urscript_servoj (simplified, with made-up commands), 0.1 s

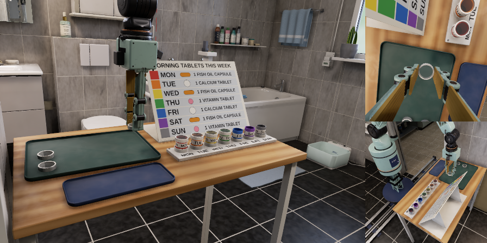R joints -5 44 104 1 31 -86, 801 67 101, 1 1 -100, -100 0 -1, 41. Torso joints 151. Camera 52 356 356, 81 -50 -30, -51 -86 6
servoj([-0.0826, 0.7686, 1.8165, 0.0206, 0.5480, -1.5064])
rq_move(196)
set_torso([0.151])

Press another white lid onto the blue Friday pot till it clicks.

servoj([-0.0166, 0.7564, 1.8494, -0.0046, 0.5339, -1.5509])
rq_move(210)
